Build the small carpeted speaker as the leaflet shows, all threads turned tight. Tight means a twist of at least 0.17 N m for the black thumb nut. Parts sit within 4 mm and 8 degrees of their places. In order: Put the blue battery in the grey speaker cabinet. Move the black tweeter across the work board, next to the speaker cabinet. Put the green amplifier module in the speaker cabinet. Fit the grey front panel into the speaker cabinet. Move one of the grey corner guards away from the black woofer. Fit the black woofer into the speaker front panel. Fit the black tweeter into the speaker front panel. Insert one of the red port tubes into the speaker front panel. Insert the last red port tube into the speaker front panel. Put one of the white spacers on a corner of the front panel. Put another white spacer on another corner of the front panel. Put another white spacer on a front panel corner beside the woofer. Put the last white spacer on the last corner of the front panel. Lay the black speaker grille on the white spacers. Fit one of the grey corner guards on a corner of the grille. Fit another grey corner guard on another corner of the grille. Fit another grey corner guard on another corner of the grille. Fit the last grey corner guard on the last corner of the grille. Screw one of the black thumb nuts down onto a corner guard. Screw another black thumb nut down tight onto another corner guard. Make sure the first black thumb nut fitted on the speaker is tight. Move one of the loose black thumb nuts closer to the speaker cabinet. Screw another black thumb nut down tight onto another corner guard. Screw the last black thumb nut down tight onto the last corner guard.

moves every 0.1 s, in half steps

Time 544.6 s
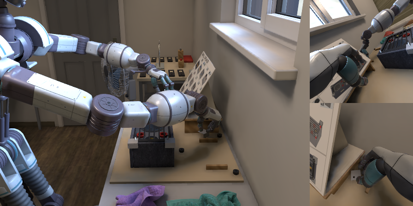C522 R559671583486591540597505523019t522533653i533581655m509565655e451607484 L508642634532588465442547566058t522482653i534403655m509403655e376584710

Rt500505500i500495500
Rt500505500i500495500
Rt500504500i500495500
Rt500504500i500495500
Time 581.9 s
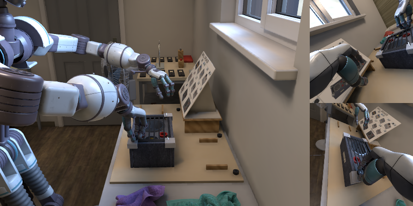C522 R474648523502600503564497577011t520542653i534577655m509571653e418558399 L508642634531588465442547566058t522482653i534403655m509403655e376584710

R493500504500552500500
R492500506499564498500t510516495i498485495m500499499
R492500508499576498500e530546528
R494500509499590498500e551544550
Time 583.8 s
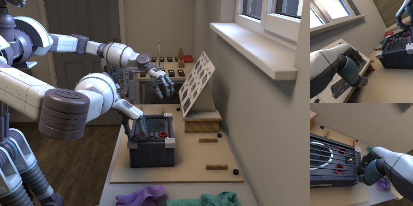C522 R472649524503600499590497458014t516541653i535578655m509572653e437579422 L508642634532588465442547566058t522482653i534403655m509403655e376584710

R501488504498494500500i500501500m500502500
R501484504498480500500t501496500i500505500m500505500
R501480504500450500500t503493500i499506499m500508500e468464453
R500482500500422500500t504493500i499503500m501509501e443454424
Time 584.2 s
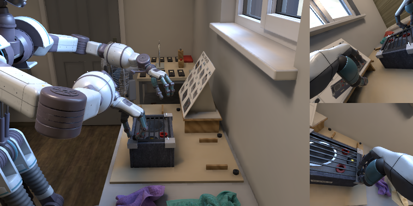C522 R473646525503600499597497474023t518537653i535582655m509578653e435575418 L508642634532588465442547566058t522482653i534403655m509403655e375584710

R500490494500404500500t503496500i499500500e424456409
R500498494502396500500t502499500m500501501e419462412
R501500494504402501500
R503498497504410501500e449460450
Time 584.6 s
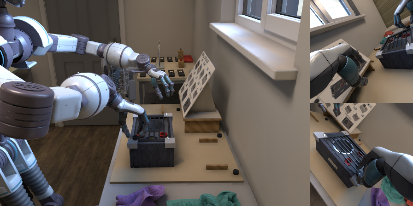C522 R472645524503600500590497543029t521533653i534582655m509583654e421567402 L508642633532588465442547566058t522482653i534403655m509403655e376584710

R502498499504424501500
R504498499502438500500
R502498499502450500500
R502500499502456500500
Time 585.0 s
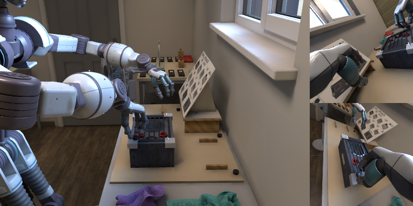C522 R473644524502600502561497579029t521533653i534582655m509582655e417559398 L508642634532588465442547566058t522482653i534403655m509403655e376584710

R500500498501462502500e506468508
R502500499500466502500
R502498500500470500500
R500504500500470502500
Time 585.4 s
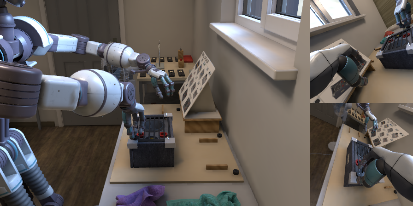C522 R473644524502600503539497592029t521533653i534582655m509582655e418554400 L508642634532588465442547566058t522482653i534403655m509403655e376584710

R502500500500470502500
R502498500500466500500
R500500498500460500500e514516510
R500502498500452502500
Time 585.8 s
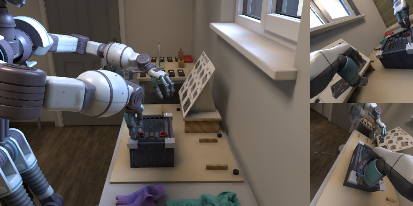C522 R473644523501600503515497599029t521533653i534582655m509582655e420556401 L508642634532588465442547566058t522482653i534403655m509403655e376584710

R501502502500438502500
R503498503500424500500e538536538
R503500503500408502500
R503500503500396502500e571524579
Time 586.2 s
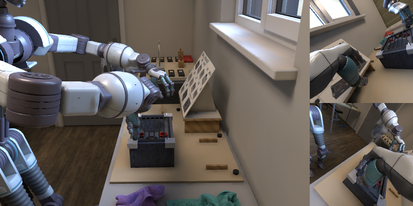C522 R473644523500600503462497592029t521533653i534582655m509582655e428563409 L508641634532588465442547566058t522482653i534403655m509403655e376584710

R501504502500388502500
R503500503498386501500e577504604
R501500504496384501500e574492609
R501498504496384501500
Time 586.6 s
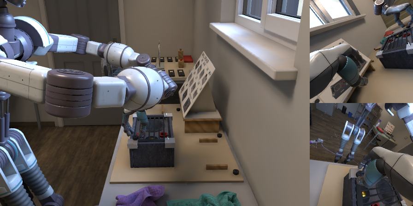C522 R474644524497600503406496535029t521533653i534582655m509582655e443565428 L508642634532588465442547566058t522482653i534403655m509403655e376584710

R499502504496384501500e555488600
R501500502496386499500
R501502502495386497500e538450586
R498510501495386497500e533424582
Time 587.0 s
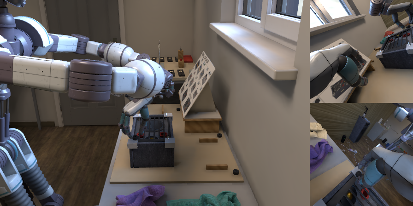C522 R473645525496600501411497454029t521533653i534582655m509582655e452561446 L508642634531588465442547566058t522482653i534403655m509403655e376584710

R500512502497396497500e524420570
R498516500496414499500e513450548
R500516498497444497500
R503508497499474498500
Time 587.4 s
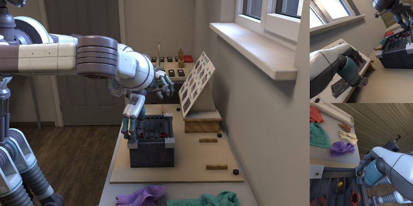C522 R473648525497600497454496411029t521533653i534582655m509582655e455550456 L508642634532588465442547566058t522482653i534403655m509403655e375584710

R503506497499492498500
hold
hold
hold
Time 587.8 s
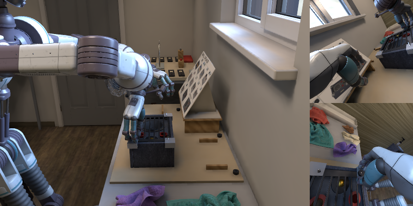C522 R473649525498600497457496410029t521533653i534582655m509582655e456550457 L508642634532588465442547566058t522482653i534403655m509403655e376584710

Ri500497500m500499500
Rt500504501i500494500m500495500
R500500498500502500500i500494500
R500502500500504500500t500505500i500493500m500495500
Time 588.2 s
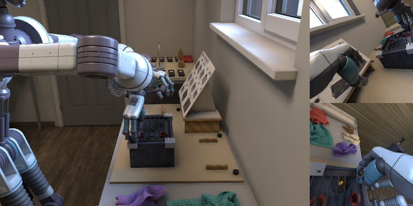C522 R473649525499600497457496410022t521536654i534577655m509578655e456550457 L508642634532588465442547566058t522482653i534403655m509403655e376584710

R500500500500504500500t500506500i500493500m500495500
R500500500500510500500t500506500i500498500m500495500
R502498500500536500500t500502500i499496499m500499500
R502498500500566500500t501508497i499494497m500497498e496516483
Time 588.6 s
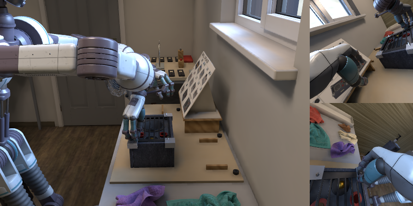C522 R473648525498600497446496416016t521539654i534575656m509575655e455552456 L508642634532588465442547566058t522482653i534403655m509403655e376584710

R502500499500592500500t502514495i498490497m500495497
R500498498500606500500t502518494i498489496m499492496e483522451
R500496498502612500500t503516495
R500496498502614499500t503517495i498489496e466516420
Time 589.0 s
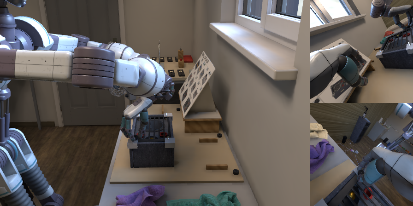C522 R474648524497600498404497474013t520541653i535574655m508574654e452557446 L508642634532588465442547566058t522482653i534403655m509403655e376584710

R499496498502614499500i497488496e457510407
R499496498502614499500e447504400
R499496498504616501500e438502394
R499496498504616499500
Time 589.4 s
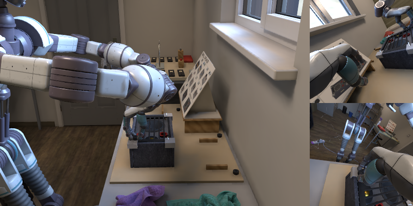C522 R474648524497600500416497554013t520540653i534573655m508573654e442558427 L508642634532588465442547566058t522482653i534403655m509403655e375584710

R497496497502614499500e425486397
R497494497503610497500e427468412
R498496500503598497500
R498496500503582497500t508517495e453450455
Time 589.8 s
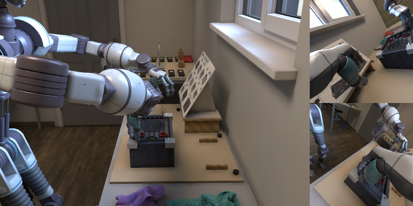C522 R473648524499600502479498598012t514541652i534573655m508574654e429552410 L508642634532588465442547566058t522482653i534403655m509403655e376584710

R498496500502570499500
R498496500502560499500e477454484
R496496499502548499500e484466490
R496496499500536498500e487480493
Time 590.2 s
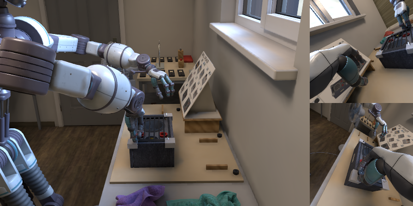C522 R473648524500600503524497597012t519541653i534574655m508573654e424543407 L508642634531588465442547566058t522482653i534403655m509403655e376584710

R496496501500526498500e489492493
R496496501500520498500e492504492
R496496501500518498500e491516487
R498496501500518498500t507517495i498487496
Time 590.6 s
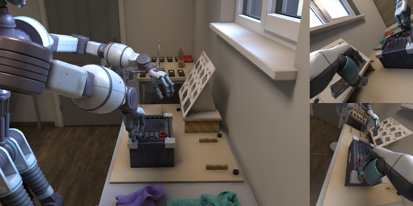C522 R473648524500600503540497591012t519541653i534574655m508573654e423544405 L508642634531588465442547566058t522482653i534403655m509403655e376584710

R498496501500520498500
R496498501499524498500
R496498501499530498500
R495498503499536498500
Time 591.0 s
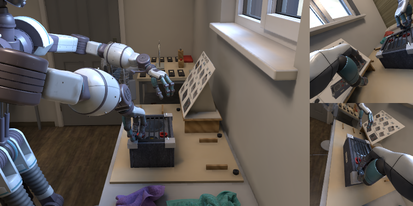C522 R473648524501600503556497583012t520541653i535573655m508573654e421549402 L508642634532588465442547566058t522482653i534403655m509403655e376584710

R495498503499548498500
R495498503500562498500
R495496503500574498500e516554512
R497496503499586498500
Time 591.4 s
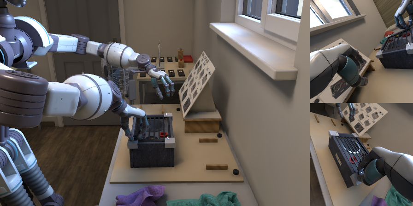C522 R473648523502600502586497551012t520541653i535574656m508574654e421561401 L508642634531588465442547566058t522482653i534403655m509403655e376584710

R497498505497596497500t507516495i496486495m500494498e559542560
R499498506497602497500e576538583
R499498506497604497500e584530601
R499500506496598499500e582524603
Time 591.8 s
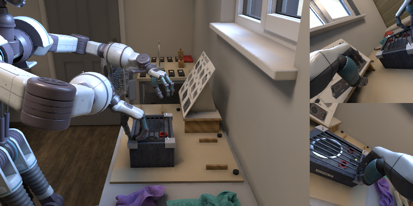C522 R473648524503600501598498481012t522541653i534574656m508573654e434569416 L508642634531588465442547566058t522482653i534403655m509403655e376584710

R499500504496582499500
R499500504494552499500
R499500504496524499500e522508534
hold
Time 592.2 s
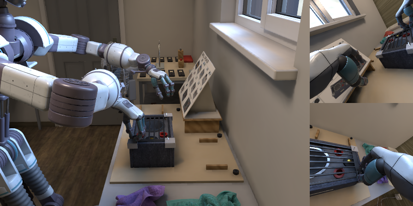C522 R473649524503600499582497443012t522541653i534574656m508573654e442573428 L508642634532588465442547566058t522482653i534403655m509403655e376584710

hold
hold
R500500502498500501500t504517495
hold
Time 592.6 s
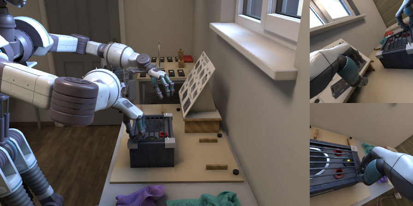C522 R473649524503600498581497442012t523541653i534574656m508573654e443573429 L508642634532588465442547566058t522482653i534403655m509403655e376584710

hold
Rt503513496i498489496m501497498
Rt501504499i499496499m500499500
R500500502500496500500t500499500i500501500m499500500
R500498502500494500500m499500500
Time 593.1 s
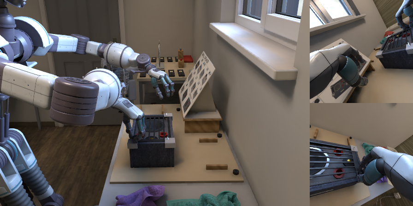C522 R473649524502600498582497443014t522540653i534575656m508574654e443572429 L508642634532588465442547566058t522482653i534403655m509403655e376584710

R500492502t500499500m500501500
R500486502500490500500t500499500i499500500
R500482500500464500500t500497500i499502500m501503500
R498482500500434500500t500494500i499508499m501507499e458460436
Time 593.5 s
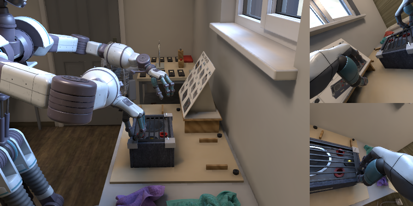C522 R473646525502600498588497453018t522538653i534577656m508576655e441570426 L508642634532588465442547566058t522482653i534403655m509403655e376584710

R499486498500408500500m501508499e436454410
R499494496502394500500t500497500i500504499m501505500e416458397
R500500494502392500500m500501501
R501498494504396501500e423462421
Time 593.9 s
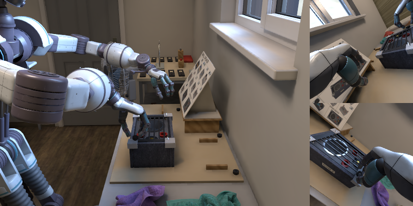C522 R473645524503600499597497523029t522533653i533583655m509583654e427561408 L508642634532588465442547566058t522482653i534403655m509403655e375584710

R501500496504406501500m500499500
R502498499504418501500i500499500
R502498499504434501500e484450490
R502498499504448501500
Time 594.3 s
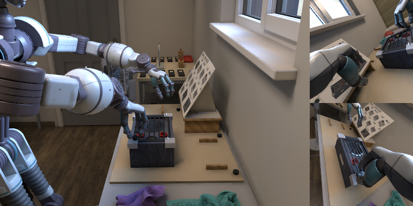C522 R473644524503600501567497574029t522533653i534582655m509582654e419552401 L508642634532588465442547566058t522482653i534403655m509403655e376584710

R502500499501458502500
R502500499501466502500e506474510
R504498499502472500500e501498502
R502500499502476500500
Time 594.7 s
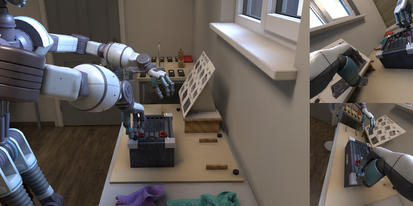C522 R473644524502600503545496589028t522533653i533582655m509582654e420547402 L508642634532588465442547566058t522482653i534403655m509403655e376584710

R500502498500478502500
R500500500500478502500
R500500500500476500500
R500502500500472500500
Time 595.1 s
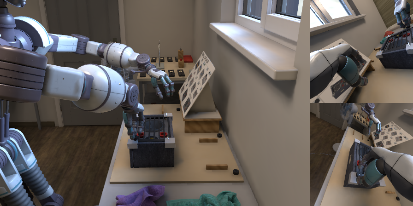C522 R473644524501600503530497595028t522533653i533582655m509582654e421547403 L508642634532588465442547566058t522482653i534403655m509403655e376584710

R502500499500464500500
R502500499500456502500
R502502500500442502500
R501502502500430500500e532544529
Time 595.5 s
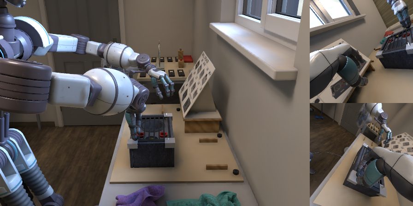C522 R473644524500600503498497600028t522533653i533582655m509582654e423555404 L508642634532588465442547566058t522482653i534403655m509403655e376584710

R503502503500418500500
R503500503500402502500e562530567
R501502502498390501500
R503500503498386501500e578510600
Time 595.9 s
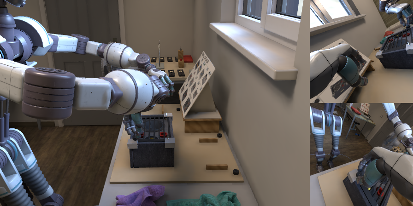C522 R473644524498600504435496576028t522533653i534582655m509582654e435562416 L508642634532588465442547566058t522482653i534403655m509403655e376584710

R503502505498386501500e574500607
R503502505496386501500e568490608
R501500502496386499500e560474608
R500502502496386499500e550470599
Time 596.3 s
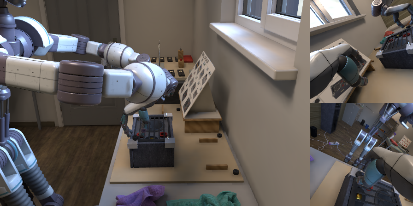C522 R473645525496600502400496503028t522533653i534582655m509582654e448561437 L508642634531588465442547566058t522482653i534403655m509403655e376584710

R501500502494386499500e538472588
R500508502495384497500e531478576
R500514500497392497500e521466563
R500518500497406497500e515464549
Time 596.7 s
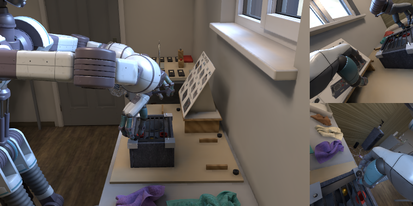C522 R473646525496600499429497430028t522533653i534582655m509582654e454556452 L508642634531588465442547566058t522482653i534403655m509403655e376584710

R500516500497430497500e508474533
R500516498497460497500
R502508499499484498500
hold
